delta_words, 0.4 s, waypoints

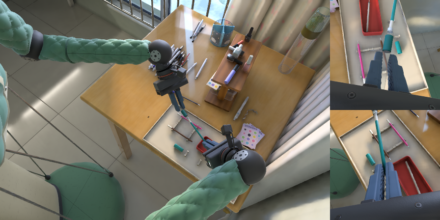R 155 769 298, -32 74 59, 86 -3 51, 5. L 66 778 447, 36 71 -61, -86 0 -52, 11. Base. Camera 1682, 1 87 49, 100 -2 0

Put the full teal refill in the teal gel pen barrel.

R left 19 down 1 away 33 tipaway 0 close 2 L right 0 close 11 B500500500
